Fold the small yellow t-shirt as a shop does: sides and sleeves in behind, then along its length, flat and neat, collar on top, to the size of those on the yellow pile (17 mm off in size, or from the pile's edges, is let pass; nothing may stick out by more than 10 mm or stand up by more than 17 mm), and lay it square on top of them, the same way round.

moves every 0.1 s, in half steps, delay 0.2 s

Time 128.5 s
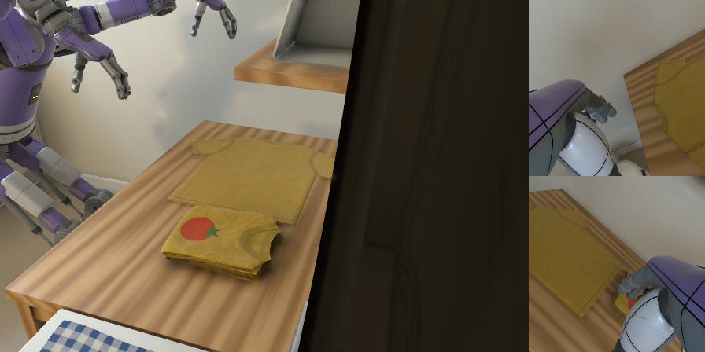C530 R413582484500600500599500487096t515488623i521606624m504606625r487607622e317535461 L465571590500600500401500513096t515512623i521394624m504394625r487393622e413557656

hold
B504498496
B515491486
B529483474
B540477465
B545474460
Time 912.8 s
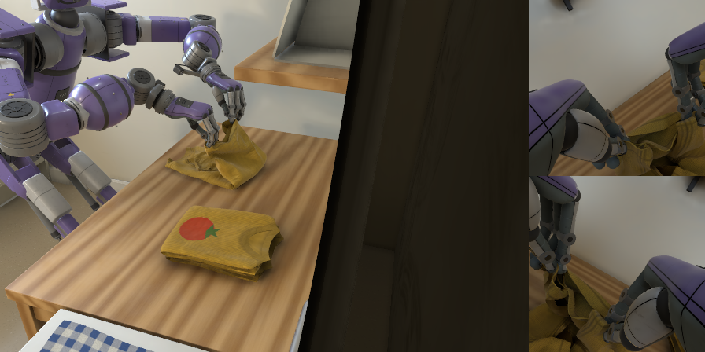C530 R470622509543590505588459477000t515538625i522550626m505549626r487547621e380595453 L481618533522590463428541556000t517450623i523444627m505462619r487453622e450580640

R478516509495500485500 L473522515489500487500
R480516511495500485500 L475520514490500489500
R480516509498500486500 L477520514490500489500
R480516509498500486500 L477522514491500490500
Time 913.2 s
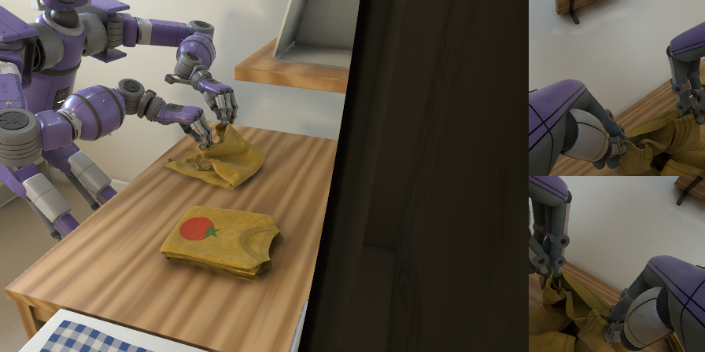C530 R466625511553585502583449479000t515538625i522550626m505549626r487547621e376601453 L476622536530585457432551552000t517450623i523444627m505462619r487453622e446587645

R483514507496500489500e488516502 L478520511493500490500
R485514507496500489500e490514503 L482518510493500490500
R485514507497500490500 L484518509493500492500
R483516507497500490500 L482520510493500492500
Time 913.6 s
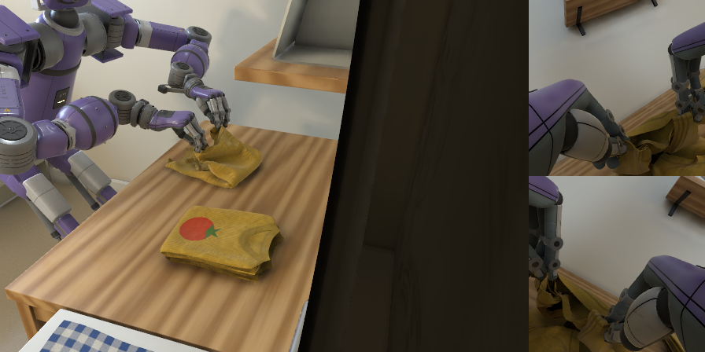C530 R462628512561580501578441480000t515538625i522550626m505549626r487547621e372605453 L471626538537579452436560549000t517450623i523444627m505462619r487453622e443593649

R483518507496500489500 L482520510493500492500e489516510
R485518507498500488500 L482522510493500492500
R485516507498500488500 L482522508493500492500
R485516507497500490500 L483520507493500492500
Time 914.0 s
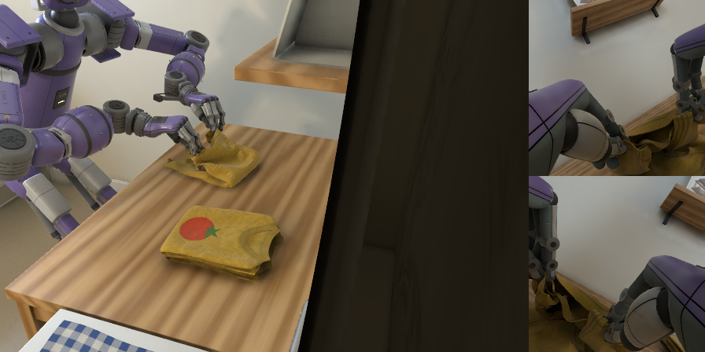C530 R459632514567574499573434481000t515538625i522550626m505549626r487547621e369610454 L468630540542574448440566546000t517449623i523443627m505463619r487453622e440597651

R488516508497500490500 L486518509496500493500
R489514506498500492500 L488516508496500493500
R491512505498500494500 L489514506496500495500
R493508504499500496500 L492510502497500497500
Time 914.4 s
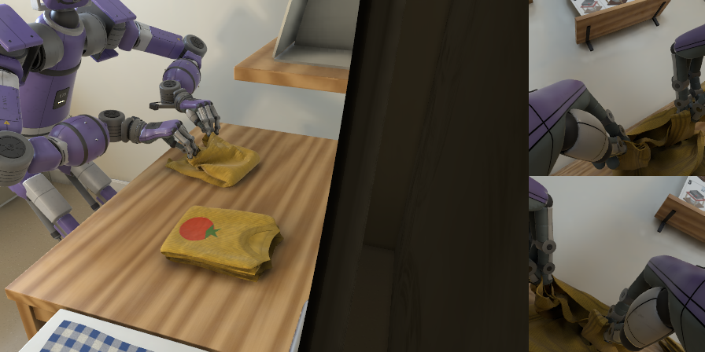C530 R456635515572569498568429482000t515538625i522550626m505549626r487547621e366614456 L464634542546569445445571543000t517449623i523443627m505463619r487453622e437601652

R497504503499500496500 L494508502
R498502501
hold
hold
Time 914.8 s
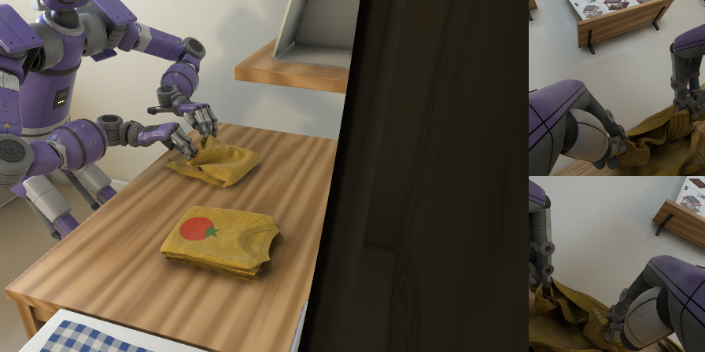C530 R456636516574567497566427483000t515538625i522550626m505549626r487547621e365615456 L463635542547568444446573542000t517449623i523443627m505463619r487453622e436603653

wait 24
R498502501 L498500501497500499500
R496504501499500498500 L496502501
R492504502 L495506504499500498500
R490506503499500496500 L491508505499500496500
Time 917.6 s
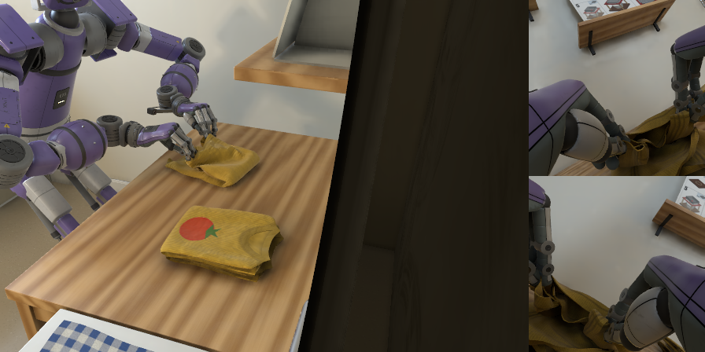C530 R455636516574567497566427483000t515538625i522550626m505549626r487547621e365616456 L463635542548567443446573541000t516449623i523443627m505463618r487453622e436603653

R490508503501500496500e497504503 L489510506497500497500
R490508503501500496500e497504503 L489510506497500497500
R491508505499500496500e495506504 L491510505
R491510505499500496500e495508504 L493510504499500496500
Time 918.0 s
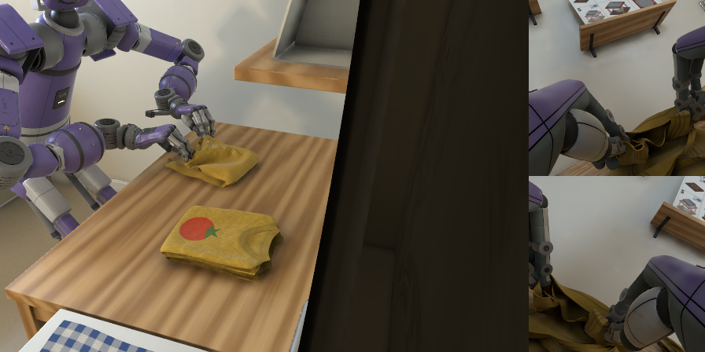C530 R453638517576565497564425483000t515538625i522550626m505549626r487547621e364617457 L461637543549565442448575540000t516449623i523443627m505464618r487453622e434605654

R492508502499500496500 L492510502
R494508502 L494510502497500499500
R494508502499500498500 L496508501497500499500
R495508504 L495508504
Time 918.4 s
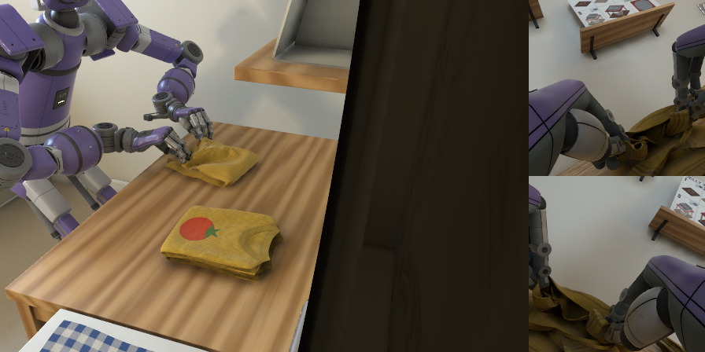C530 R451639517577563496562423484000t515538625i522550626m505549626r487547621e363618457 L459639544550563441449577539000t516449623i523443627m505464618r487453622e433606654

R495508504499500498500 L495508504499500498500
R495508504 L494510502
R496508501499500498500 L496508501499500498500
R498506501 L496506501
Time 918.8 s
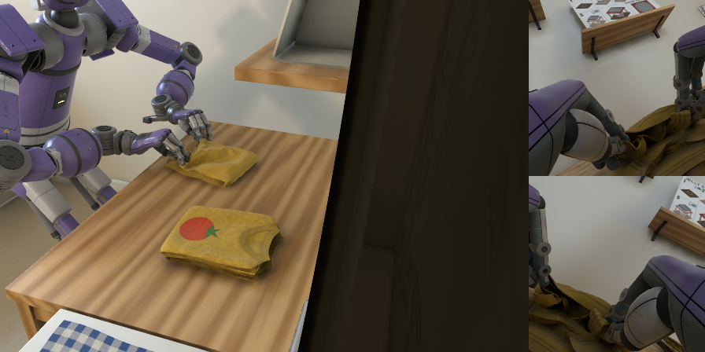C530 R450641518578562496561422484000t515538625i522550626m505549626r487547621e362619458 L458641545551562441450578539000t516449623i523443627m505464618r487453622e432608654

R498504501 L498506501t504470482
L498504501498500501500
R498502501
hold
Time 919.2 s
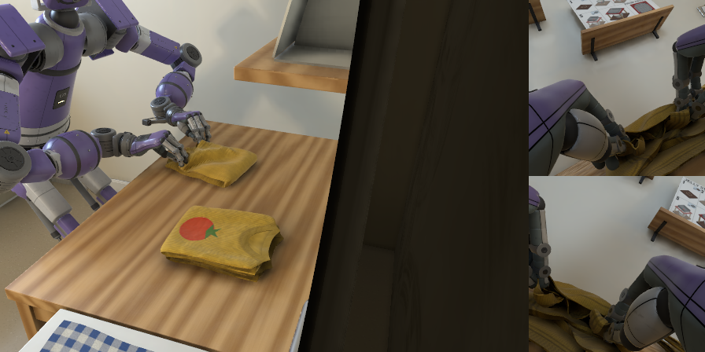C530 R450642518579562496561422484000t515538625i522550626m505549626r487547621e361620458 L458642545551562440451578538000t516448622i523443627m504464618r487453622e432608654

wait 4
R502500499
hold
hold
hold
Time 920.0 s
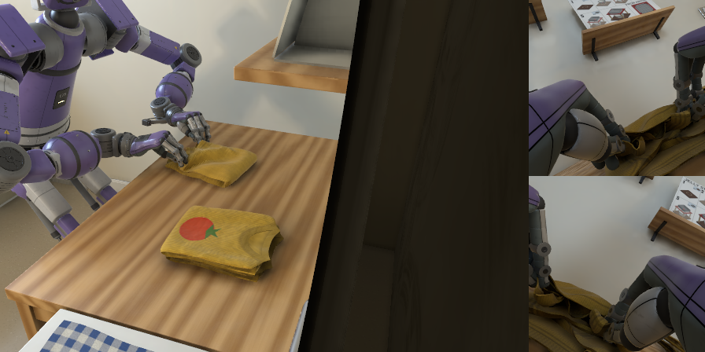C530 R450642518578562496561422484000t515538625i522550626m505549626r487547621e361620458 L458642545551561440450578538000t516448622i523443627m505464618r487453622e432608654

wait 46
Lt504472483i496526488
R500498500t504529486i497484493m500493495r500504501 Lt503483490i497518493m500492504r500496500
Rt501509496i499501499m499506499r500508500 Lt500504499i498506496m500483506r500490500
Rt500494499i499512501m499516501r500513500 Lt500517502i498495499m500479507r500487500
Rt500491500i499513500m500513500r501509500 Lt500522502i499490499m499474508r501492499
Rt500488501i498513499m500512499r500509500 Lt500528504i498493499m499472510r500491500
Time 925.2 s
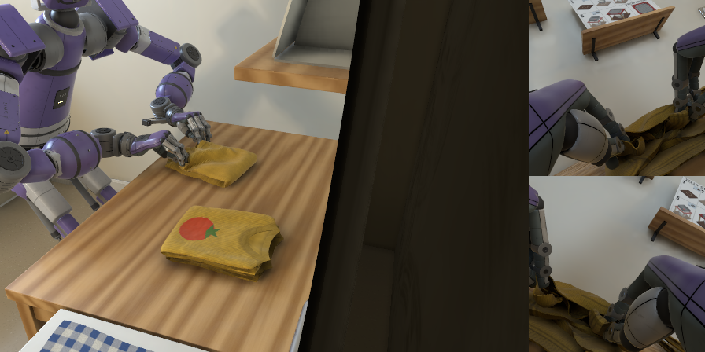C530 R450642518578562496561422484000t515540624i522554626m504555626r487554621e361620458 L458642545551561440450578538000t515448621i523441627m505461616r487445621e432608654

Rt500493501i499506499m500503499r500506500 Lt497524502i499497498m498474507
Rt500498500i499501499 Lt499508501i499501499m499492502
Rt500501500i500498500m500498500 L500498500t499498500i500502500m500501500
R498498501 L498498501t500490499i500502500m501505499r500503500
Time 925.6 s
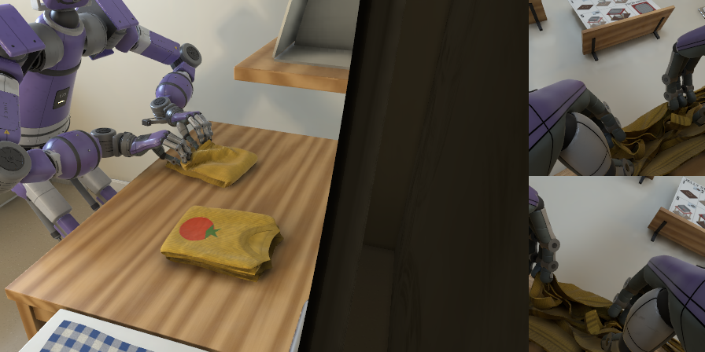C530 R450642518579562496561422484021t515529625i521565625m504565625r487563621e361620458 L458642545551561440450578538028t515476624i521435625m503430626r487437621e432608654

R498496501t500501500 L498496501t501484497i500506499m501506498
R496496501 L497496503t502479494i500509497m500506498
R497496503 L497496503t501486496i500507498r500502500
R497496503 L496496501t500495498i500503499r500502500
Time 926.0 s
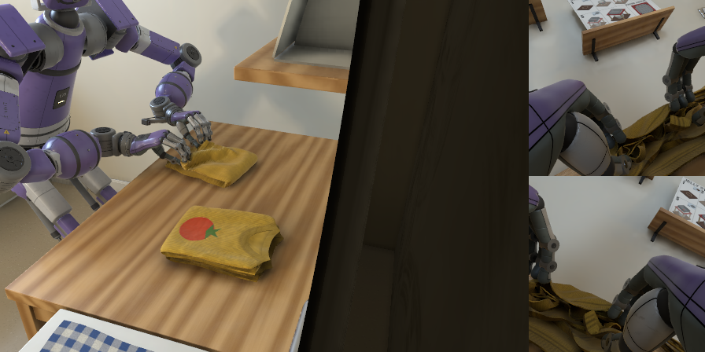C530 R450641518578562496561422484019t515530624i521563625m504563625r487564621e361620458 L457641545551561440450578538006t516461622i521441624m504438624r487439621e432608654

R496496501 L496496501t499503502i500499501r500503500
R494496502 L495496504t499515504i500494502m500497501r500496500
R493496504 L493496504t499514504
R491496505 L491498505
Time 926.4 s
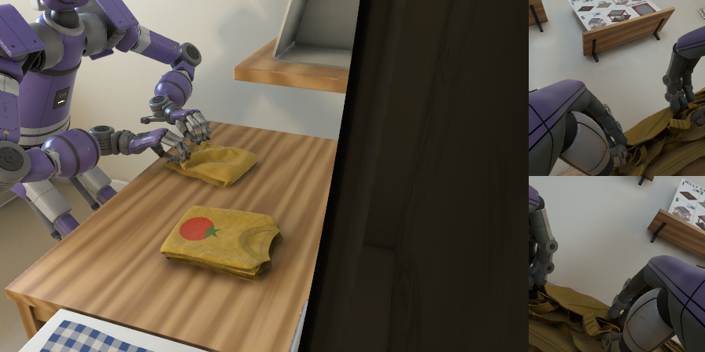C530 R449641519578562496561422484018t515530624i521563625m504563625r487564621e361620458 L456641546551561440450578538003t515459622i521442624m504440624r487441621e431608655

R489498506 L489498506
R487498506 L485498507e501496502
R485498507 L483498505
R483498507e499500503 L485498507
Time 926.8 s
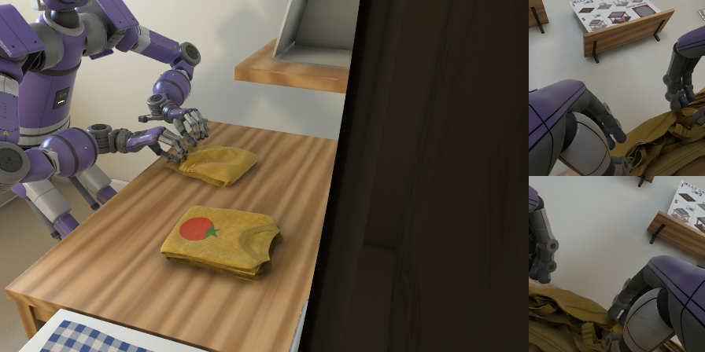C530 R446640520579562496561422484018t515530624i521563625m504563625r487564621e360621458 L454640547551562440450578538017t515470624i521437625m504437625r487436622e431607656

R484498509e501500502 L485498507
R486498509 L485496507
R487498506 L487496506
R492498502
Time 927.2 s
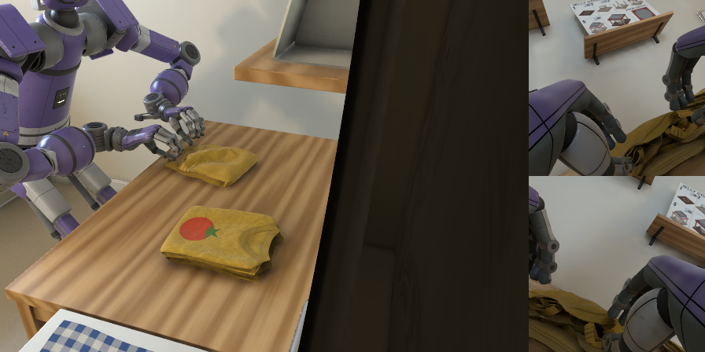C530 R443639522579562496561422484018t515530624i521563625m504563625r487564621e359621458 L451639548551561440450578538017t515470624i521437625m504437625r487436622e430607657

L499500503
hold
hold
R499498498500498500500 L502498499503502501500
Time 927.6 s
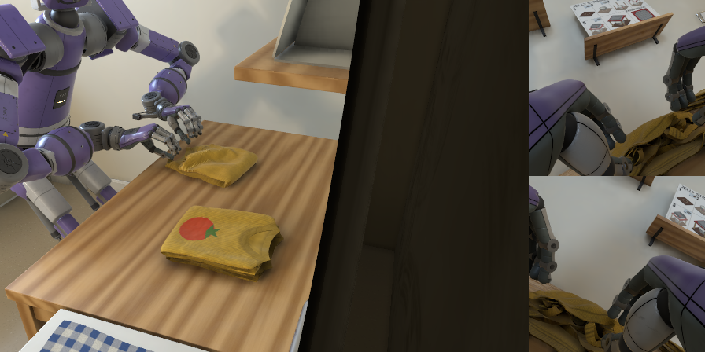C530 R442639522579562496561422484018t515530624i521563625m504563625r487564621e359621459 L450639549551561440450578538017t515470624i521437625m504437625r487436622e430607657

R501494496501496504500 L503496501503506503500
R500492494502492508500 L503492503504510505500
R500488494501488510500 L506488504507512508500
R499486492502484512500 L508486506509514510500
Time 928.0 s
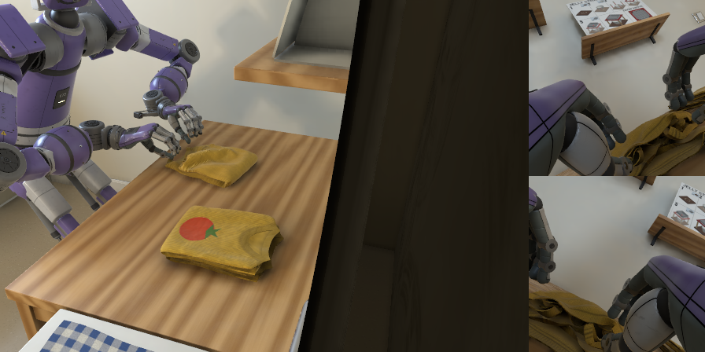C530 R442638522577564499563424486018t515530624i521563625m504563625r487564621e358619456 L450638549547564439450576542017t515470624i521437625m504437625r487436622e430604659

R501486489502484514500 L509486508509516510500
R500486487503484516500 L509486508512516511500
R500486487503482516500 L511486507512516511500
R501486485501482516500 L513486506512518511500
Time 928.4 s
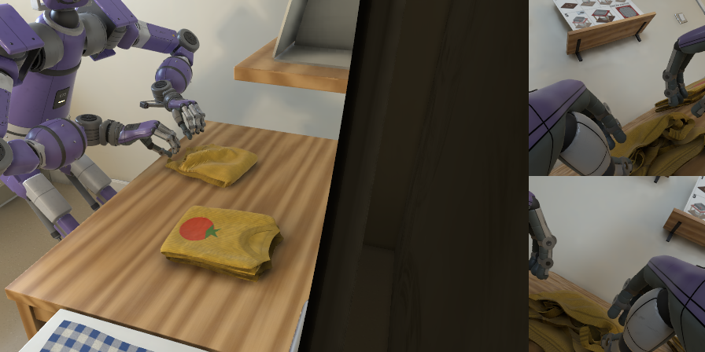C530 R442636520569572509572431493018t515530624i521563625m504563625r487564621e356610450 L451636551535572440450569553017t515470624i521437625m504437625r487436622e429595664

R503486482499484517500 L515488508514518510500
R505488482497484518500 L520488508516516510500
R508488479498482520500 L523488507518516509500
R510488474496482520500 L525488507520518508500
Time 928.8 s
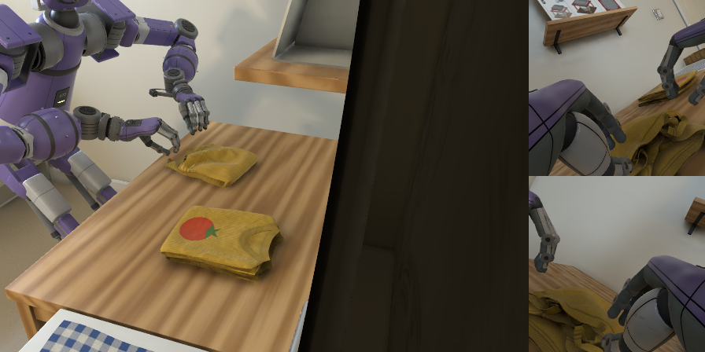C530 R442633516558580516581441503018t515530624i521563625m504563625r487564621e353599445 L454633553522580444453559566017t515470624i521437625m504437625r487436622e428587667

R512488471494482521500e502436487 L528490508520518508500
R514488472494484521500 L529488505520518508500
R514488472494484521500 L528488503521518506500
R513490475493484519500e505466496 L528486502520516504500e529422467
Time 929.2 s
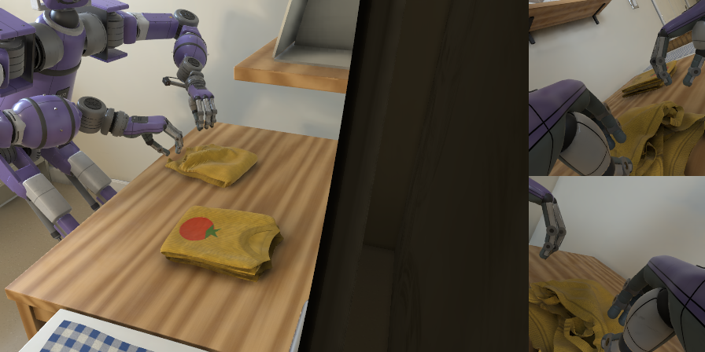C530 R444631511543588520587454516018t515530624i521563625m504563625r487564621e353586442 L459631554509588454460545579017t515470624i521437625m504437625r487436622e432577665

R512488477493484517500e516442499 L527486504518514505500e528412457
R509490482494488514500 L522490503516512503500e523418459
R510490484494492513500 L525490505513508502500e514438464
R506494487495492510500 L520492502513506500500e510466474
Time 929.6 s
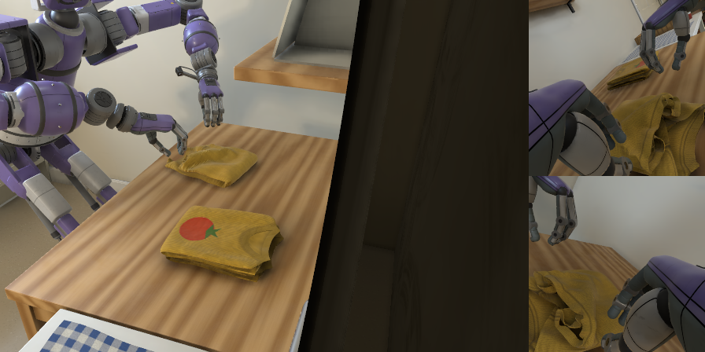C530 R446629506529594519590466528018t515530624i521563625m504563625r487564621e355574441 L465629555502594465468533589017t515470624i521437625m504437625r487436622e438560657

R510490484494490513500 L521490500513510502500e508498491
R513488481490488516500 L525488498516514503500e511520494
R516486478488486516500e527448512 L529486499520516502500e515520487
R517484476488484516500e525468511 L533484498521516500500e519514479
